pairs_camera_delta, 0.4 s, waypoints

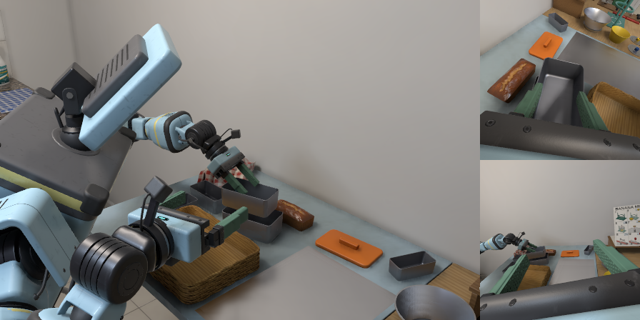R -49 74 767, 54 -28 80, 84 17 -51, 110. L 25 76 1413, 68 73 -12, -51 35 -78, 59. Base. Camera 809, 0 -91 -41

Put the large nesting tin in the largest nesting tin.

R: position x=+0 y=+0 z=+0 | L: position x=+7 y=+7 z=+14 rotation rx=-0.1 ry=+0.1 rz=+0.1 grip=+5 | base forward=+0 left=+0 turn_left=+0.0
